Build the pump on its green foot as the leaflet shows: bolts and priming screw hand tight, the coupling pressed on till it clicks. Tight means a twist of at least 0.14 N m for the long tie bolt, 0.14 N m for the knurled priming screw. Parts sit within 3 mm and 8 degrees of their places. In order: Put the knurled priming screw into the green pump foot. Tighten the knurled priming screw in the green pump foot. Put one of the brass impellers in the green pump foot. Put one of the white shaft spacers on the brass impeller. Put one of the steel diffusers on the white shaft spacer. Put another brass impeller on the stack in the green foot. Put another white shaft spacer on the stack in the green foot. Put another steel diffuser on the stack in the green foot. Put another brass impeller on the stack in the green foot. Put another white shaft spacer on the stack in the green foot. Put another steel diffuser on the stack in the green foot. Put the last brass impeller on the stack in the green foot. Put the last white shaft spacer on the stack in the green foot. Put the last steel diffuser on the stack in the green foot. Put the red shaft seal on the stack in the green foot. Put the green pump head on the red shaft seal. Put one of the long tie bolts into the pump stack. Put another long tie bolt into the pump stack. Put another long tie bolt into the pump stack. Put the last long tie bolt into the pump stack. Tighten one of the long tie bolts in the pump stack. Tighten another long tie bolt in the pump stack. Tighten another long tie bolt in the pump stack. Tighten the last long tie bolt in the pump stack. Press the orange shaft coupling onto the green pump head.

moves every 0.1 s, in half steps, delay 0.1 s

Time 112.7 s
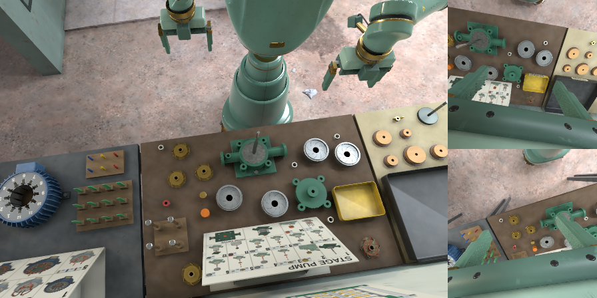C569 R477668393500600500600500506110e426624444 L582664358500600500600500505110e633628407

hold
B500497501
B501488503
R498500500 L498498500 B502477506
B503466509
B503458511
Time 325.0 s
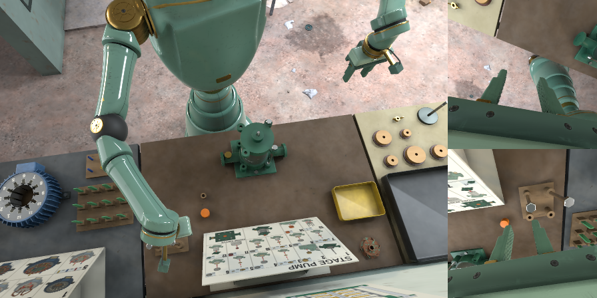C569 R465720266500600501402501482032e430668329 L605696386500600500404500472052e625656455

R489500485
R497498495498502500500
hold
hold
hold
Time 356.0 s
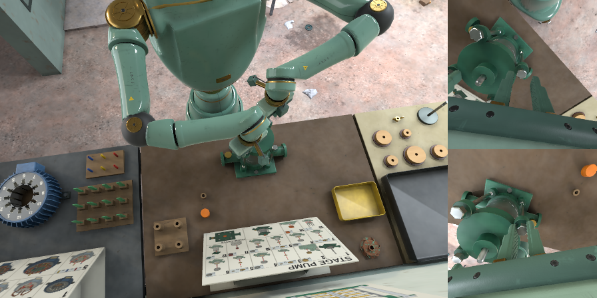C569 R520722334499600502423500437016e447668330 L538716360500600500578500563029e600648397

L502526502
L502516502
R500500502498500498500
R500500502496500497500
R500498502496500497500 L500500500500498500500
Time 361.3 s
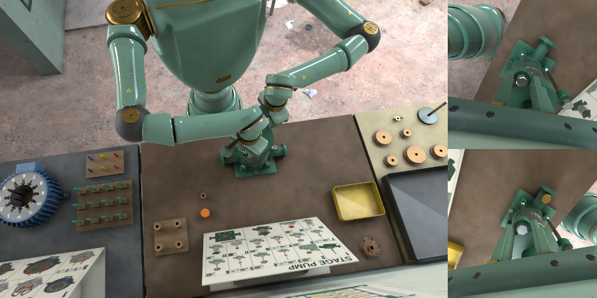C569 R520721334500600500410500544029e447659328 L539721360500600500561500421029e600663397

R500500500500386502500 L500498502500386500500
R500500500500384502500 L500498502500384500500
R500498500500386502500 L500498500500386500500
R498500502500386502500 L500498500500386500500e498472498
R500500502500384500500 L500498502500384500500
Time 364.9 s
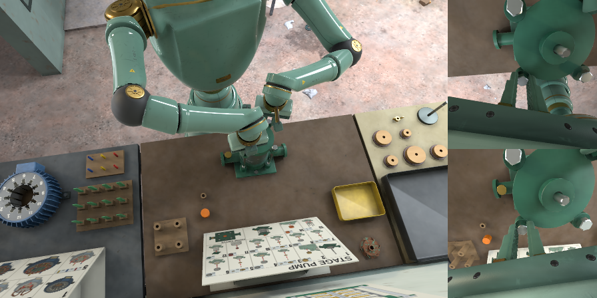C569 R520722333500600500596500529017e451641330 L538722360500600500401500516016e597682400

R498498502500386500500 L500498502500384500500e511466494
R498500500500386502500 L500498500500384500500
R498500500500386502500 L500498500500384498500
R502498500500384500500 L500498500500384498500e507468495
R500498502500384500500 L500498502498386500500
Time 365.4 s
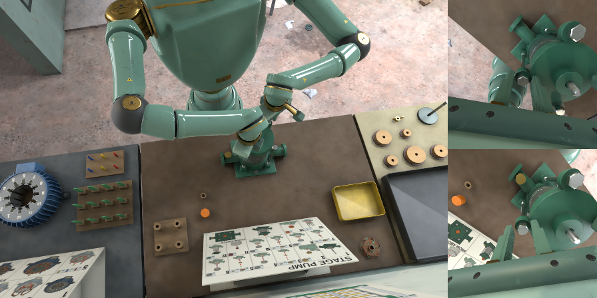C569 R520722334500600500525500597029e448650329 L539721360500600500436500423029e599673399

R500500500500386502500 L500498502498386500500
R500500500500386502500 L500498500500386500500
R500500500500384500500 L500500500500384500500e501470494
R498500500500384500500 L500498500500384500500
R500500502500386500500 L500498502500386500500
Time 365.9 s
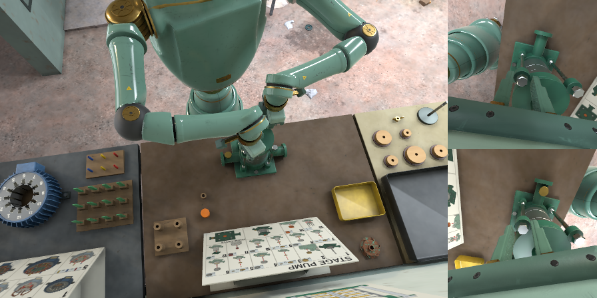C569 R520722333500600500428500570029e447658328 L539722360500600500534500406029e601665398

R500498502500386502500 L500498502500386500500
R500500502498384502500 L500500502500384500500e499472496
R500500500500384500500 L500498500500384500500
R500500500500386500500 L500498500500386500500
R500498500500386502500 L498498500500386500500
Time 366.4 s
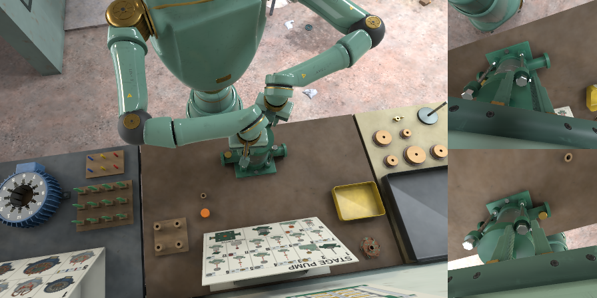C569 R520722334500600500404500473029e446666329 L539721360500600500598500482029e600656397

R500500502500386502500 L498500502500384500500e496472497
R500500502500386500500 L500498502500384500500
R500500502500400500471 L500498502500400500471
R500500500500472500500 L500498500500474500500
R500500498500552500500 L502500500500554500500
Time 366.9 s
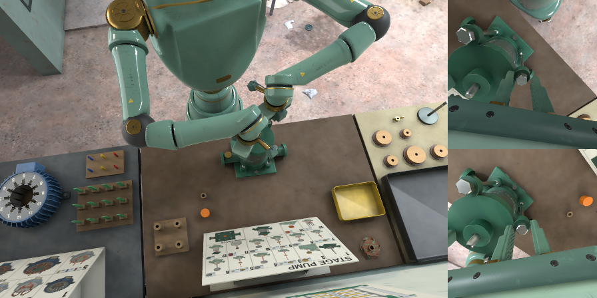C569 R520722334500600500461500408018e446672330 L538721360500600500575500566019e599650396

R500500498498598500500 L502500500500596500500
R498500498498608500500 L502500500500606500500e509536506
R498500498500608500500 L502500500500606500500
R498500500500608500500 L502500500500606500500
R498500500498608500500 L502500500500606500500
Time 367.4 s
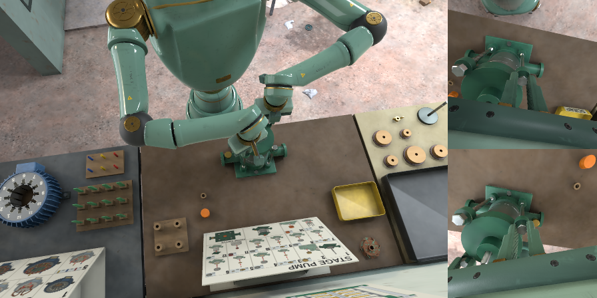C569 R520722334500600500407500464016e446665329 L538721360500600500600500491016e600657397

R498500500498608500500 L502500502500606500500
R500500500500606500500 L502500502500606500500
R500500500500608500500 L502500502500606500500e501534506
R498500500500608500500 L502500502502606500500
R498500500500606498500 L502500502502604500500
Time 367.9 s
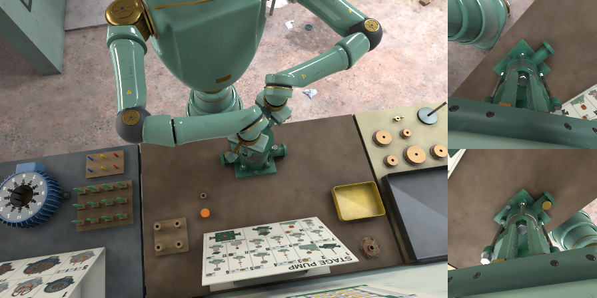C569 R520722334500600500417500556016e447657328 L538721360500600500550500413016e601665398

R498500500498606498500 L502500502500604500500
R498500500500606500500 L502500502500604500500e499534506
R500500500500606500500 L502500502500606500500
R498500500500606500500 L502500502502606500500
R498500500500606500500 L500500502502604500500
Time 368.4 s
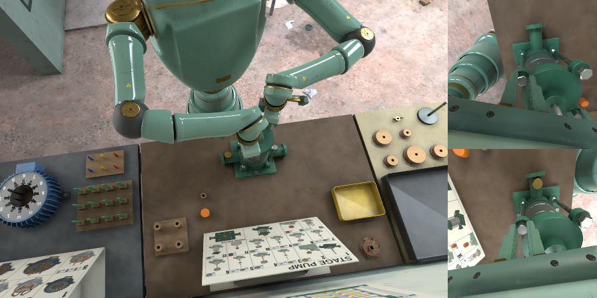C569 R520722334500600500497500600016e448650329 L538721360500600500458500409016e600672399

R498498500500606500500 L500500502500604500500e491534504
R500498500500606500500 L502500502500606500500
R500498502500606500500 L501500504500606500500
R500498502500606500500 L501500504502606500500e489534504
R500498502500598500500 L501500504502598500500
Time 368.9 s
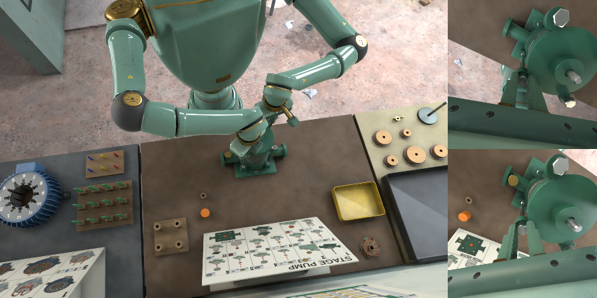C569 R520722334500600500580500560016e451642330 L538722359500600500402500480016e597681400

R500498502500562500500 L501500504500562500500
R500498502500524500500 L502500502500524500500
hold
hold
R500498502500454500513 L502500502500454500513
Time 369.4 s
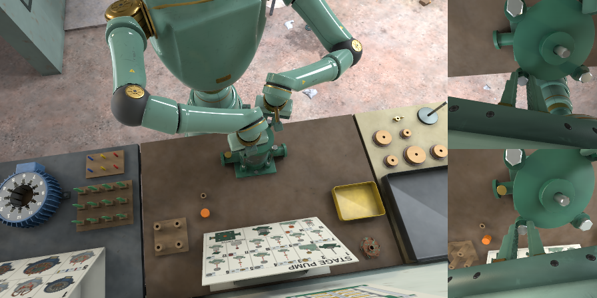C569 R520722334500600500596500527016e452640331 L538722359500600500402500518016e596683400

R500498500500408500500 L502498502500408500500
R498498500500386502500 L500498502500384500500e511468496
R498500500498384502500 L500498500500384500500
R500500500500386500500 L500498500500386500500
R500500500500386500500 L500498502500386500500
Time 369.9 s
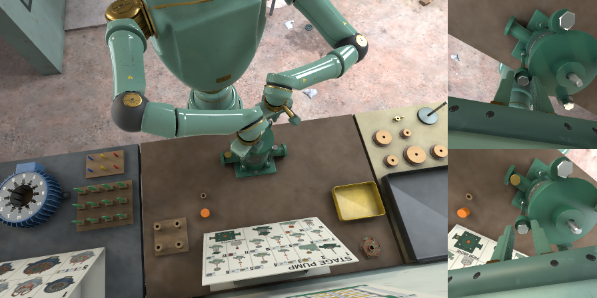C569 R520722334500600500544500590029e449648329 L539722360500600500421500439029e599675399

R500500500500384500500 L500498502500384500500e505468495
R500500502500384502500 L500498500500384500500
R500500500500386502500 L500500500500384500500
R500498500500386502500 L500500500500384500500
R500500500500384500500 L500498502500386500500e501472496
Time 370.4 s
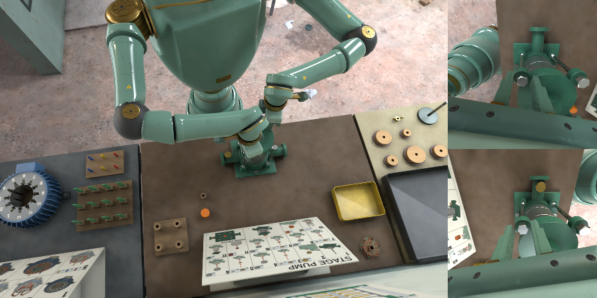C569 R520722333500600500445500583029e447656328 L539722360500600500514500401029e601666398

R500500502500384500500 L498498502500386500500
R500500502500386500500 L500498502500384500500
R500498502500386502500 L500498500500384500500
R500500500498384502500 L500498500500384500500
R500500500500384500500 L500498500500384500500e497472495
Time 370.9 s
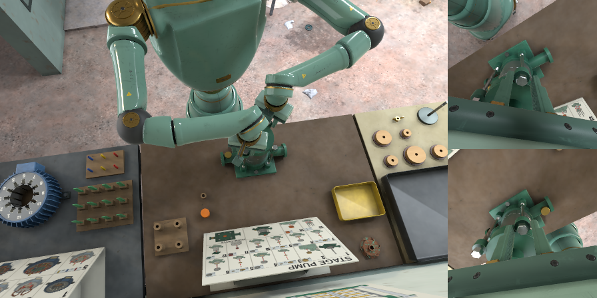C569 R520722334499600500400499495029e447664329 L539722360500600500592500462029e600657397

R498500502500386500500 L500498500500386500500
R500500502500386502500 L500500502500386500500
R500498500500384502500 L500498502500386500500
R500500500500398502471 L500498502500398500471
R500500502500474500500 L498498500500472500500
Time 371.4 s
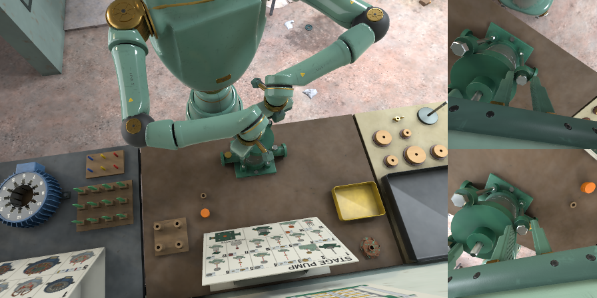C569 R520722333500600500454500411029e447672330 L539721360500600500580500559029e599649396

R498500500500554500500 L498500500500554500500e505522503
R498500500500598498500e495482497 L502500502500598500500
R498500500498606500500 L502500502500606500500
R498500500498608500500 L502500502500606500500
R498500500500608500500 L502500502500606500500
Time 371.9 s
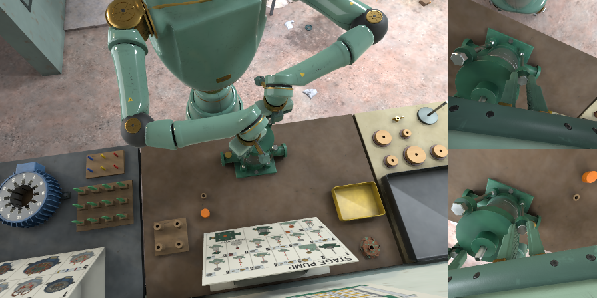C569 R520722334500600500415500447016e446667329 L538722360500600500600500509016e600655397

R498500500500608500500 L502500502502606500500
R498500500500608500500 L502500502502606500500e503534505
R498500500500606500500 L502500502500606500500
R500500500500606500500 L502500502500606500500
R500500500498608500500 L502500502500606500500
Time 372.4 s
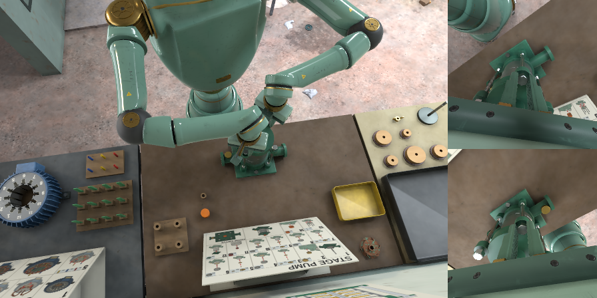C569 R520722334500600500408500538016e447660328 L538722360500600500566500425016e601663398

R500500500498606500500 L502500502500606500500e497532504
R500500500498606500500 L502500502502606500500
R500500500500606498500 L502500502502606500500
R500500500500606498500 L502500502500606500500e495532505
R500500500498606500500 L502500502500606500500
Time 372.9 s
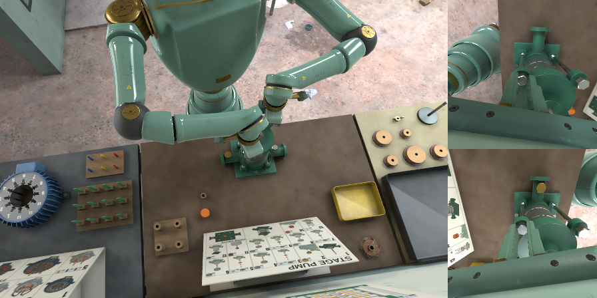C569 R520722334500600501479499598016e448652329 L538722360500600500477500403016e600671399

R500500500498606500500 L502500502500606500500
R500500500500604500500 L502500502500606500500e493532505
R500500500500604498500 L502500502502606500500
R500500500498604500500 L502500502502606500500
R500498500498604500500 L502500502500604500500e491534504
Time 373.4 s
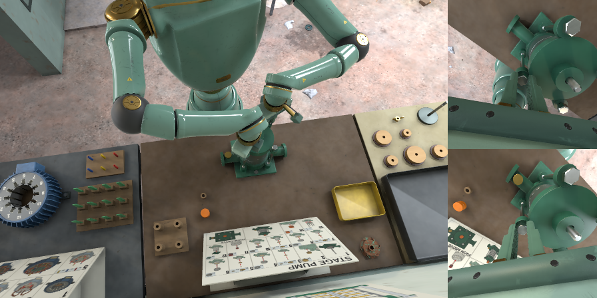C569 R520722334500600501567499574016e450645330 L538722360500600500407500462016e598678400

R500498500500598500500 L502500502500598500500
R500498500500562500500 L502500502500564500500
R500498500500524500500
hold
hold
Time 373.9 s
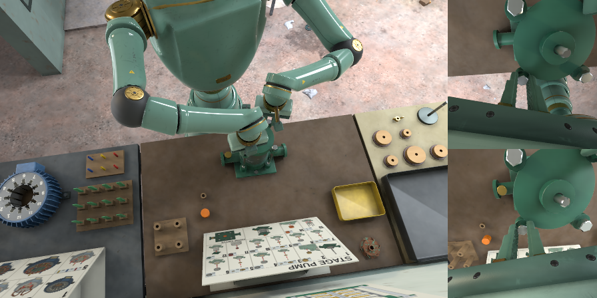C569 R520722334500600501596500527016e451641330 L538722360500600500402500517016e597683400

R500498500498500500513 L502500502500500500513
hold
hold
hold
R500500500500492500500 L498498500500492500500
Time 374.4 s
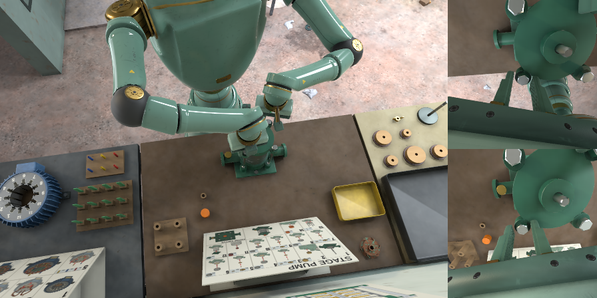C569 R520722334500600500596500527029e451641331 L539722360500600500402500518029e597683400

R500500502500454500500 L498498500500454500500
R500498502500410500500 L500498500500412500500e507476497
R498498500500388502500 L500498502500390500500
R498500500500386502500 L500498502500386500500
R500500502500386502500 L500500500500384500500
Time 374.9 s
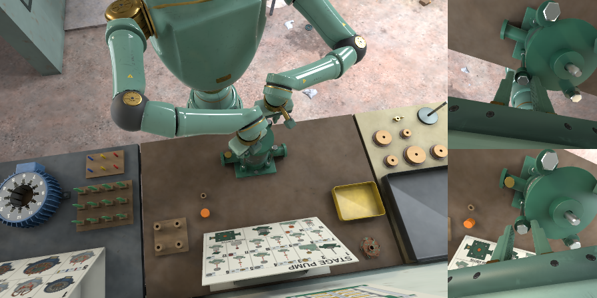C569 R520722334500600500562500579029e449647329 L538722360500600500410500457029e599676400

R500498502500384500500 L500500500500384500500e507470495
R500500500500384500500 L500498500500386500500
R500500500500386502500 L500498502500386498500
R500500500500386502500 L500498500500384498500e503468495
R500500500500386502500 L500498500500384500500
